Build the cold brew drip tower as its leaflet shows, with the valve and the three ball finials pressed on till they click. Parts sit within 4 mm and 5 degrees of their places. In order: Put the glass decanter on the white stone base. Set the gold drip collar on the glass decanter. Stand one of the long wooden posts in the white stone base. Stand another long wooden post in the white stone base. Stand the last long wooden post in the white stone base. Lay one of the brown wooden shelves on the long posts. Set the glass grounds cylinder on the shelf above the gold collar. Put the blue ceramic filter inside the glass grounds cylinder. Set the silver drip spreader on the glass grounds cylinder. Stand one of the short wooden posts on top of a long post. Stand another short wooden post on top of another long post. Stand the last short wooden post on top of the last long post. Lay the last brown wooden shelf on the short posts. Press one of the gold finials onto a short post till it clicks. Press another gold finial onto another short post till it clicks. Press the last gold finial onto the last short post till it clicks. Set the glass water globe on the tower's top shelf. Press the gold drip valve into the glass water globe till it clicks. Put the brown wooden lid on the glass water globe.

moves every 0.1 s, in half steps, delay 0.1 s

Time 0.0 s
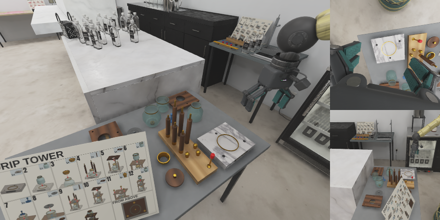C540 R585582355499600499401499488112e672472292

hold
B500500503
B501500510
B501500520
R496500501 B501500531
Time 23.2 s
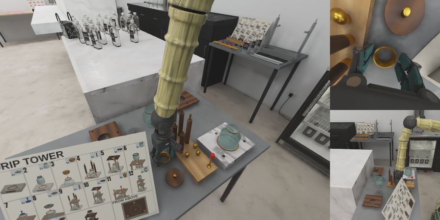C540 R497647347500600500416500446067e526472343

hold
hold
R502500500500500500460
R502500500500500500460
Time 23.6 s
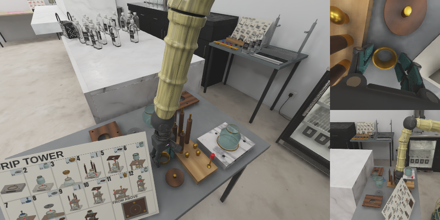C540 R497648347500600500416500446067e525474342

R500498498500500500460
R500498498500500500460
R500498500500500500490
R500500500500500500490
R500500500500500500490
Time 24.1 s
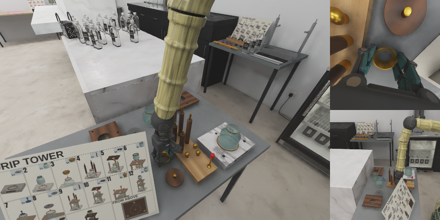C540 R497648347500600500416500446054e526474342

hold
hold
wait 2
R500486498
R500468498
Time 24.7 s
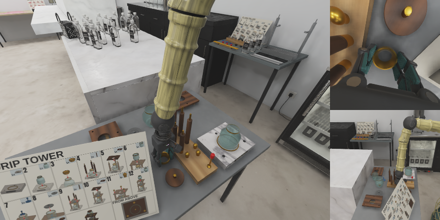C540 R497647347500600500416500446054e526473342

R500442500
R502420500e530430505
R502404500e541418507
R506398501e547414505
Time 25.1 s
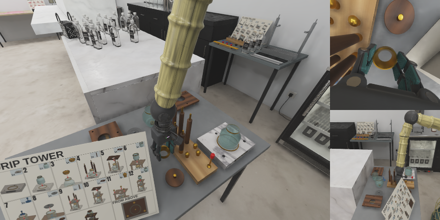C540 R497631347500600500416500446054e531458342

R511396502e553412506
R516396500e559414504
R527400500e563416503
R539406501e566420502
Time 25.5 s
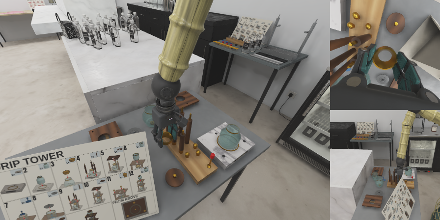C540 R500611346500600500416500445054e540443342

R558420500e566426500
R577440502e564438501
R588462507e556452503
R598480515e549466509
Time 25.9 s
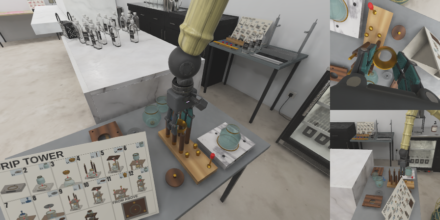C540 R516595347499600500416499445054e557424342

R602496522e540478513
R601504527e534488514
R598510530501500498500e531496517
R598516530
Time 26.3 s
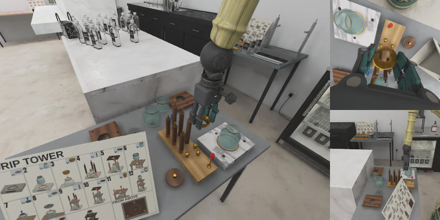C540 R536595352499600499416499445054e564421344

R596520532
R595522534
R593528535
R589534534
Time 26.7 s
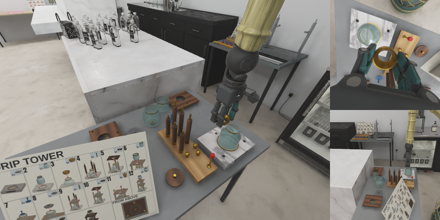C540 R557600359500600500416500445054e570422350

R575542527
R556544519
R533538510
R513528503
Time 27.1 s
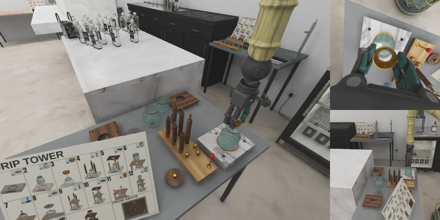C540 R572609364500600500416500446054e570430356

R502514500
hold
hold
hold
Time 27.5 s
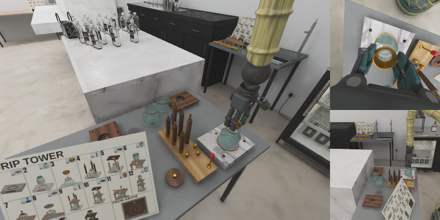C540 R573612364500600500416500446054e565435357

hold
R500500498
R501504498
R501506498
R501508498
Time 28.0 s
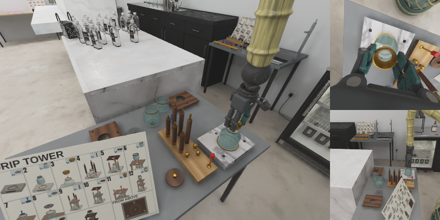C540 R573613364500600500416500446054e565435357

R501508498
R500508498
R500508498
R500510498e485512499
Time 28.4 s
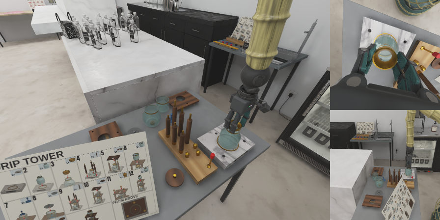C540 R573615364500600500416500446054e562437357

R500510500e485512499
R500508500e490512500
R500508500e492510500
R500508498e492510500
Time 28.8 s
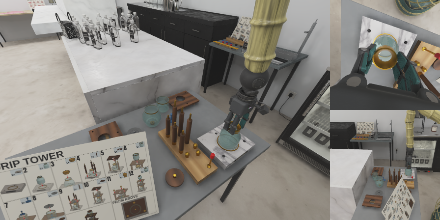C540 R573617364500600500416500446054e560440357

R500498498
hold
R500500500
hold
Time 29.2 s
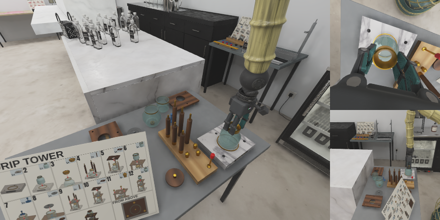C540 R573618364500600500416500446054e559440357

hold
hold
R500498500500500500518
hold
hold
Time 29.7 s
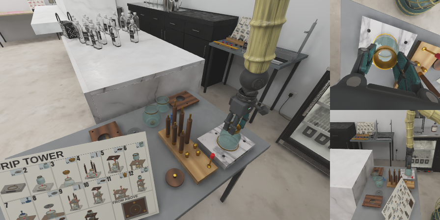C540 R573618364500600500416500446057e560440357

R500500498
hold
hold
hold
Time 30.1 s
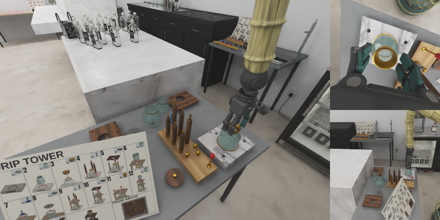C540 R573618364500600500416500446072e559440357

R500488500
R500472500
R494452499
R483436498500500500462
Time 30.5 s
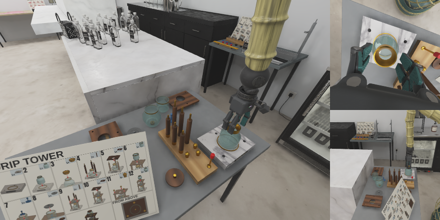C540 R573615364500600500416500446072e562437357

R458430498
R436432499
R422436503
R416442502e555466497
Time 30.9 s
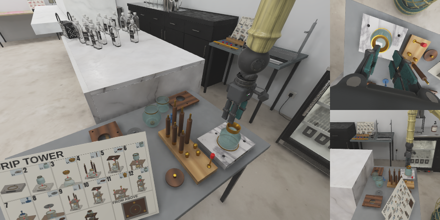C540 R564600364500600500416500446034e576423354

R412448501e539480499
R408454502e518488500
R405468500e499500502
R403482501e482512502
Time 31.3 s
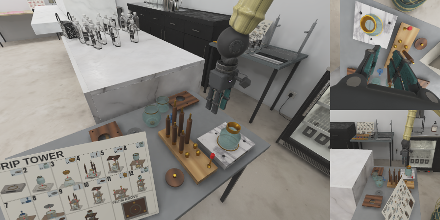C540 R543587365500600500416500445034e584418353

R414500501e468522504
R430516501e460528506
R457524500e466526506
R481524498e477520506
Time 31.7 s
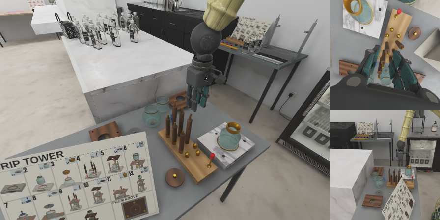C540 R527588365501600500416501445034e578422354

R498514499
hold
hold
hold
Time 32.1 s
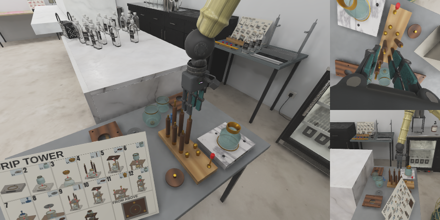C540 R524591366500600500416500445034e575425355

R500510500
R500522500
R499542502
R499558502
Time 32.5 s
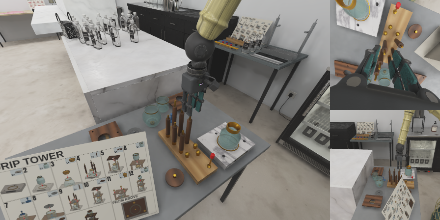C540 R524593365500600500416500445034e573426355

R500566500
R500566498
R500558498
R501546498e473536507
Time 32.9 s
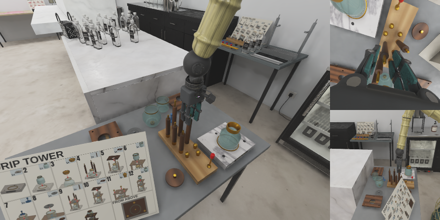C540 R524609366501600500416500446034e561439357

R501530498
R500520500
R500510500
hold
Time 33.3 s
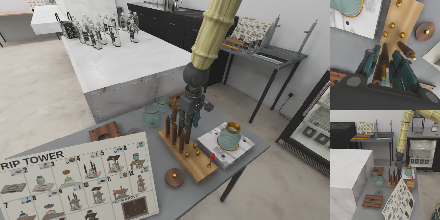C540 R524615366500600500416500446034e558442358

hold
R500498500500500500466
hold
hold
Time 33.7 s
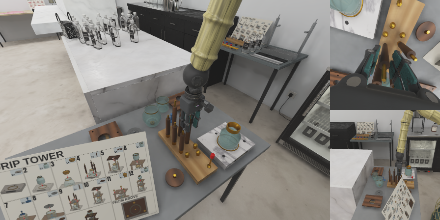C540 R524615366500600500416500446032e558443358

R500500498
hold
hold
hold
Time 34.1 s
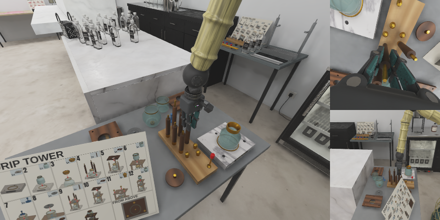C540 R524615366500600500416500446018e558443358

R500486500
R500470500
R502446500
R508426498
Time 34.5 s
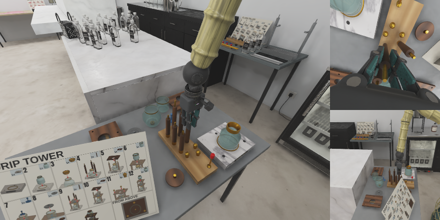C540 R524613366500600500416500446018e560440357

R529416499
R549414500e583430494
R568420502e593434494
R577428504e595438491
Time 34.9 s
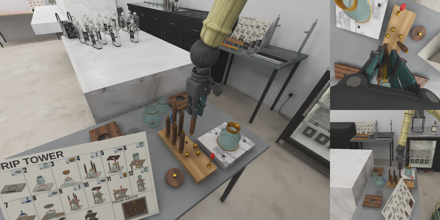C540 R532593366500600500416500445018e579422355

R583434502e596444489
R585438502e598448488
R589446503e598454486
R596452503e597460483
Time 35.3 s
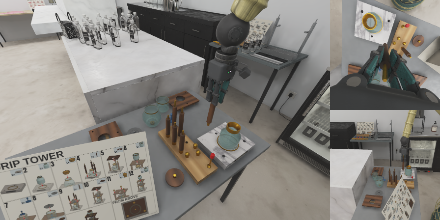C540 R548580366499600500416499445018e595413353

R600464504e592466482
R602476504501502498500e583474486
R602496506e564486493
R600518504500500498500e539498501
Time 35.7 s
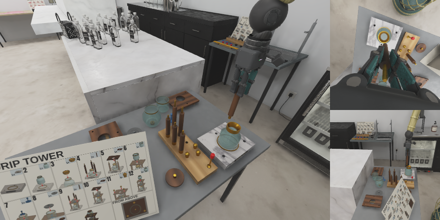C540 R569572367499600500416499446018e617405349

R585548504e495516514
R569570504e451530528
R546580503e419544538
R527580502e391550535
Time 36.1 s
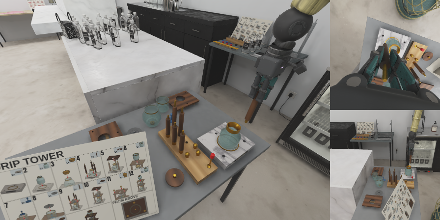C540 R589584368499600500416499446018e613411355

R516578500
R510574498
R503562497
R502544500
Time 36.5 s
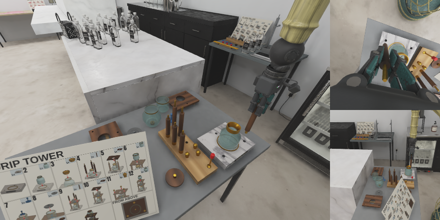C540 R593600368500600500416500446018e593421360

R502522500e453528503
R501506498e479510499
hold
R500498498
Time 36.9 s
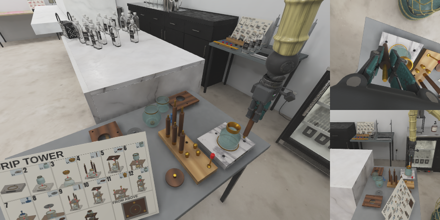C540 R593606368500600500416500446018e581428361

hold
R500500498
R501502496
R502504493
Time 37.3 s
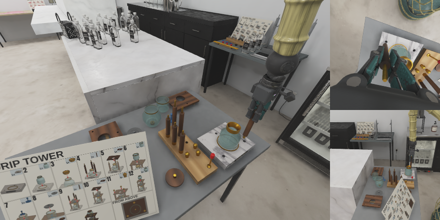C540 R593606368500600500416500446018e581429361

R502506491
R502506489
R502506491500498500500
R502508493
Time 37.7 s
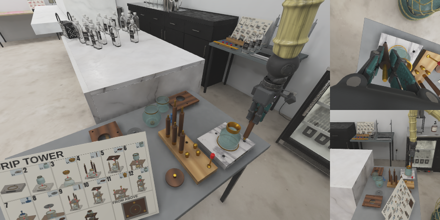C540 R593608367500600500416500446018e576431360

R501508496
R500510498
R500510500
R500510500
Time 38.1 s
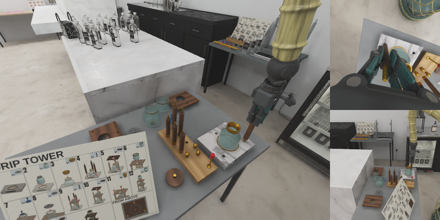C540 R594610366500600500416500445018e572433360

R500510498
R500510498
R498508499
R500508498
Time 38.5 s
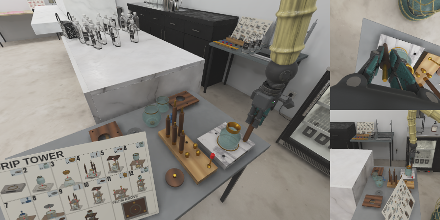C540 R594612366500600500416500445018e569437360

R500510498
R500510500
R498508500
R500506498
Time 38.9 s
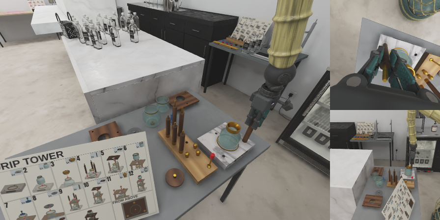C540 R594614366500600500416500446018e567439361

R500498498
hold
hold
hold
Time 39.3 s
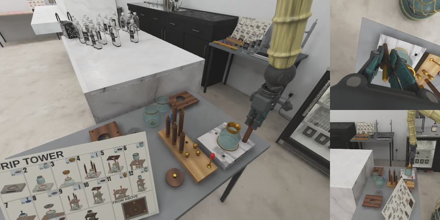C540 R594615366501600500416501445018e567439361

hold
hold
R500500498500500500514
hold
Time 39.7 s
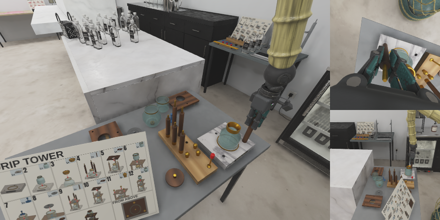C540 R594615366500600500416500446018e567439361

hold
hold
hold
hold
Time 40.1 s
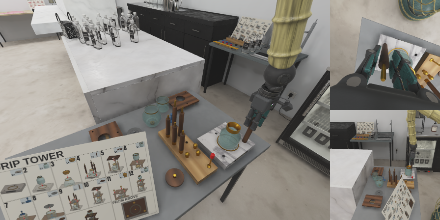C540 R594615366500600500416500446032e567439361

hold
R500484500
R500468500
R500446498
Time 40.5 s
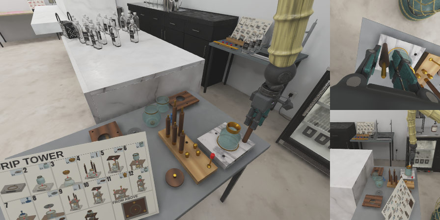C540 R594612366500600500416500445032e568438361

R501428498e586418483
R501422498e611412481
R500424500
R490430502500502500503
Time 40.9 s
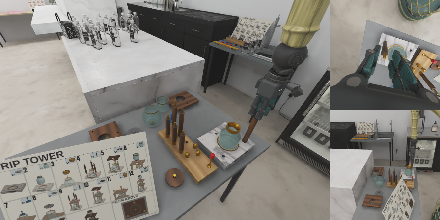C540 R594597366500600500416500445032e586421357

R462436505e611452483
R430446507e577470487
R406460511e538490497
R395474515
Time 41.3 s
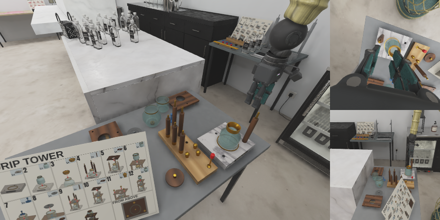C540 R583584367500600500416500446035e609410353

R391486516
R392492514
R392496514e463526517
R390500513e459530518
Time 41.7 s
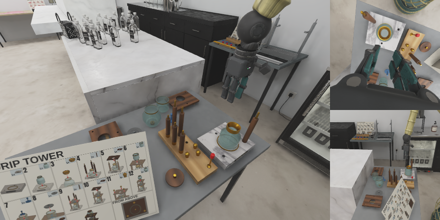C540 R557581372501600500416501446035e604413356

R390506514e450532516
R392510514e446536515
R392514514
R396520513
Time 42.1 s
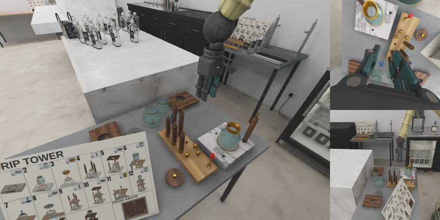C540 R536582375501600500416501446035e595419358

R410530512
R430538509
R460538506
R486530501e482524511
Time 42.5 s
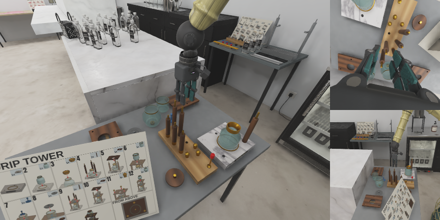C540 R518589377501600500416501446035e580429361

R498514499e498512509
Re500502502
hold
hold
